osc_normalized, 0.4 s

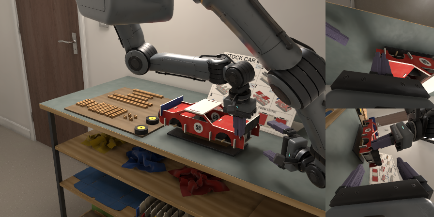R 396 -205 130, 8 100 0, 0 0 100, 94. L 363 -97 119, 16 7 -99, -41 91 0, 4. Base. Camera -360 -893 610, 44 82 -37, 88 -47 0

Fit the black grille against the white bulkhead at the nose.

[0.000, 0.000, 0.000, 0.000, 0.000, 0.000, -1.00, -0.002, 0.001, -0.067, 0.000, 0.000, 0.000, 1.00, 0.000, 0.000, 0.000]
